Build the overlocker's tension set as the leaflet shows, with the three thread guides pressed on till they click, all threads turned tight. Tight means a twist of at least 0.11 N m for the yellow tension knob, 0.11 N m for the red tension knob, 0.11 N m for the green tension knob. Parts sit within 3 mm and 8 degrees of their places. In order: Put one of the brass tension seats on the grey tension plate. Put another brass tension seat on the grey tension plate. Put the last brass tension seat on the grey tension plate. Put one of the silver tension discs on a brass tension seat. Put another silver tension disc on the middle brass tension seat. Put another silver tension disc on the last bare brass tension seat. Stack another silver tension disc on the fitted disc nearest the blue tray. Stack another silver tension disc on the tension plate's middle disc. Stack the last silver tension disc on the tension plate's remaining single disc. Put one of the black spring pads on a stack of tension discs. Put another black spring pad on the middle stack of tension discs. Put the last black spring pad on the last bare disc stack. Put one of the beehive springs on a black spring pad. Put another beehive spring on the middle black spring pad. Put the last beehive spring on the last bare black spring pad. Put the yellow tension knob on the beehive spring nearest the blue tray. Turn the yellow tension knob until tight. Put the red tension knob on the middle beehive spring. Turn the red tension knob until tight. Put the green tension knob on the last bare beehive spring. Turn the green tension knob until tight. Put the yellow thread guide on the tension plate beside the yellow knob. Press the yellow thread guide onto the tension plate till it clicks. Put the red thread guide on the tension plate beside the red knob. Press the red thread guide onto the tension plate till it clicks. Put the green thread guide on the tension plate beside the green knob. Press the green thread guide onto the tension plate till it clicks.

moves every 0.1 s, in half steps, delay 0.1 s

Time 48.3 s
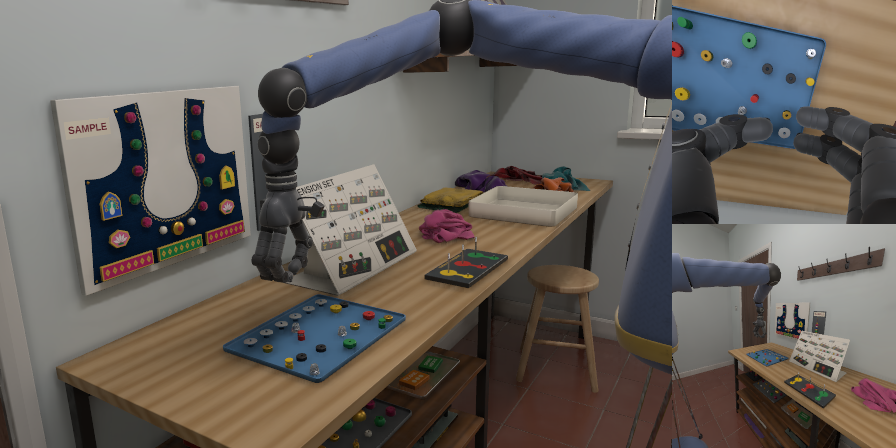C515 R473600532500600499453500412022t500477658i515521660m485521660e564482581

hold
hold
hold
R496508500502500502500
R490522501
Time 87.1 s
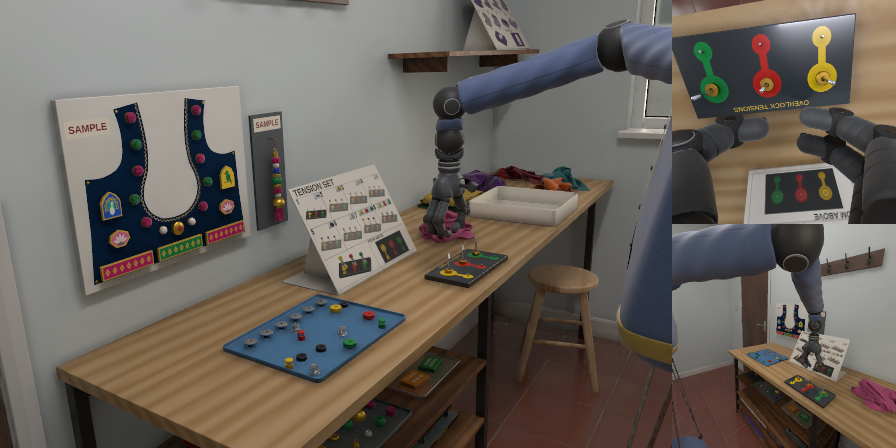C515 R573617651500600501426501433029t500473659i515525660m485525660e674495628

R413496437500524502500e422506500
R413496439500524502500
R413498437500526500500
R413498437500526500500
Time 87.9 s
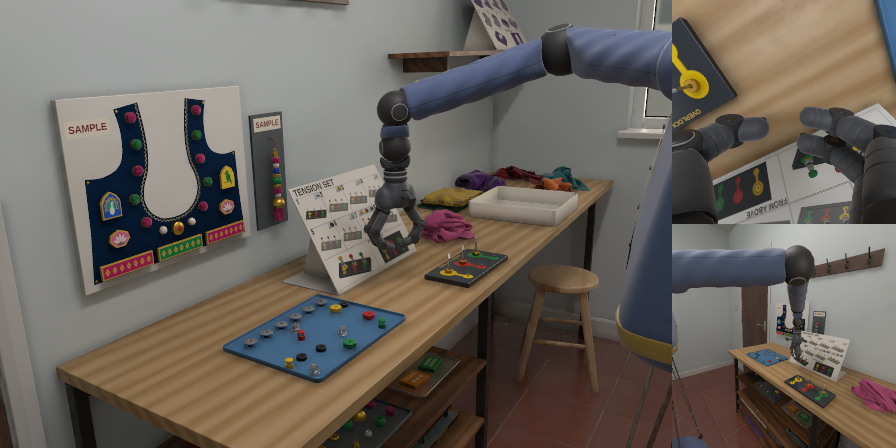C515 R534618624500600500406500466029t500473659i515525660m485525660e638496626

R413494437500526500500e412498475
R415498437500524500500e414510473
R415500439500522502500e418512471
R415502439500522502500
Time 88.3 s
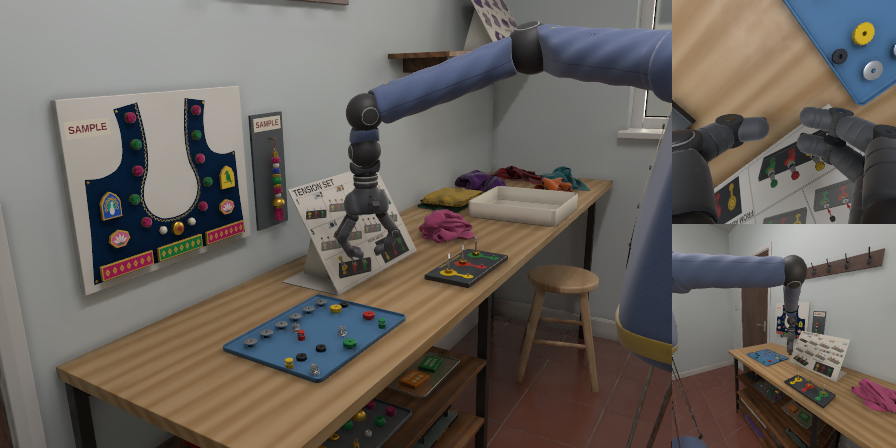C515 R517618613501600500402501483029t500473659i515525660m485525660e618495620

R415508437502520500500
R417516439502518500500
R422524443500516502500e425530462
R439532455500514502500
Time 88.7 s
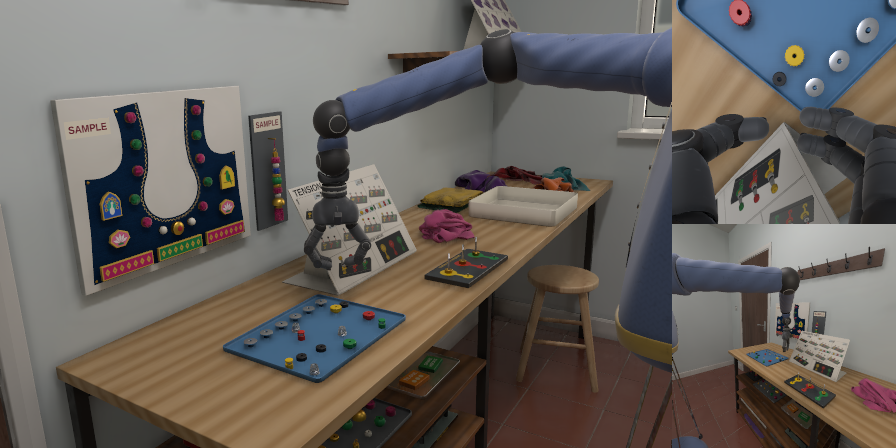C515 R496621598501600500400501500029t500473659i515525660m485525660e599499612

R457538466502510502500
R476538478502506502500
R489530489
R497518494500502502500
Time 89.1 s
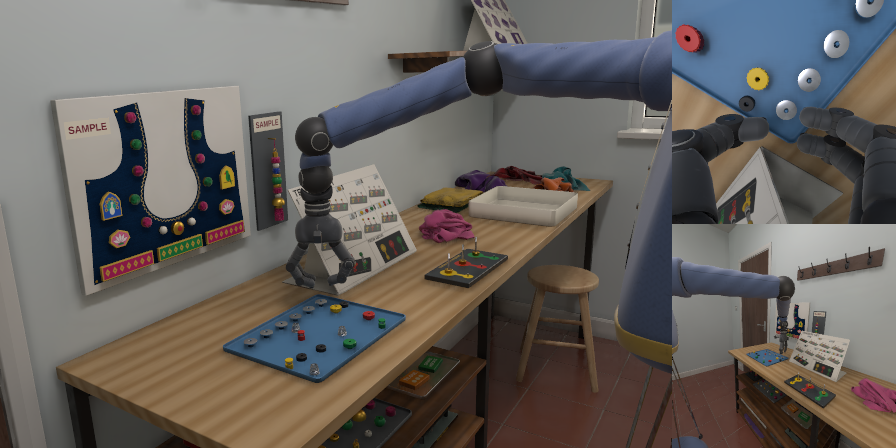C515 R487629592500600500400500507029t500473659i515525660m485525660e588505606

R500506496
R500498498500500500500
hold
hold
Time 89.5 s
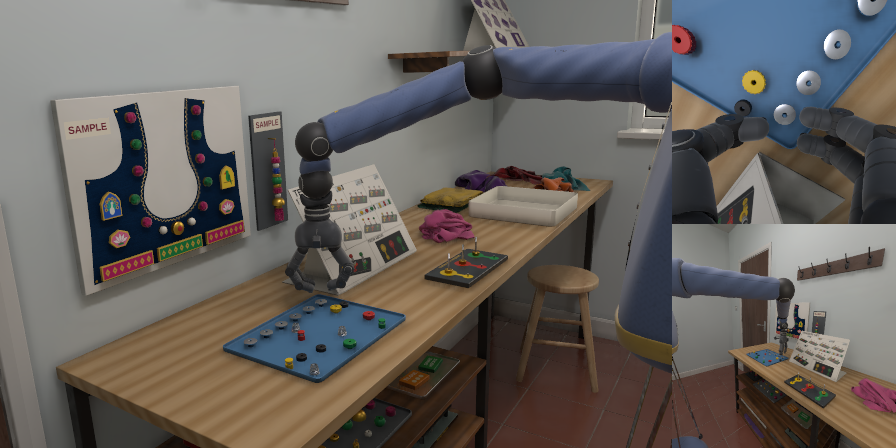C515 R487631592500600500400500507029t500473659i515525660m485525660e587507605

R502516498
R502534500
R502540500
R500530498e491520493
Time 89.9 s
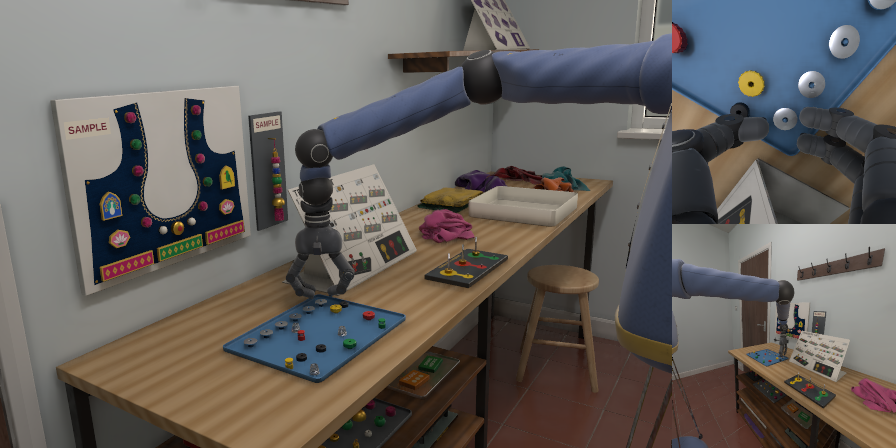C515 R487636592500600500400500507029t500473659i515525660m485525660e587510605

R500514498
R502502498
hold
hold
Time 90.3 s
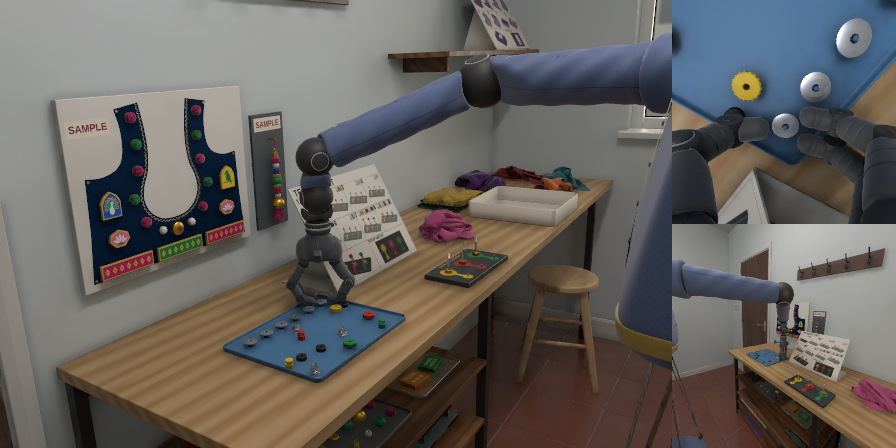C515 R487640592500600500400500507029t500473659i515525660m485525660e586512605

Rt500505500i500496500m500496500
Rt500506500i500490500m500490500
Ri500495500m500494500
Rt500503500i500495500m500495500
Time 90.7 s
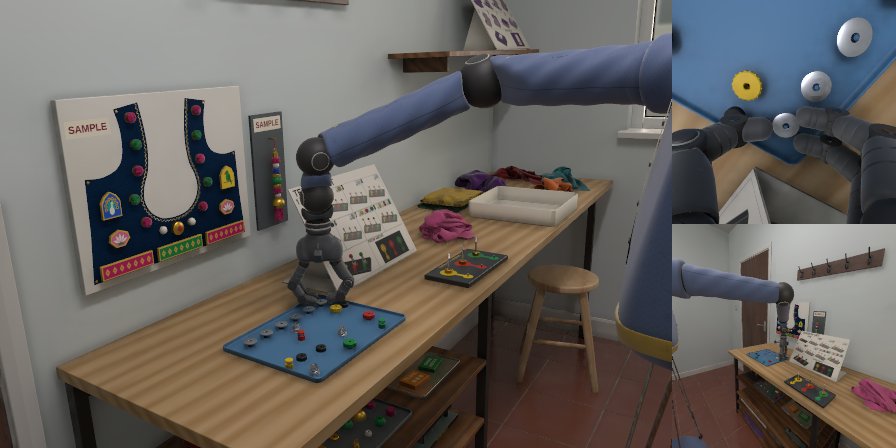C515 R487640592500600500400500507018t500478659i515519660m485519660e586512605

Rt500503500i500497500m500496500
Rm500497500
Rt500499499i500499499m500499499
Rt500501498i500499499
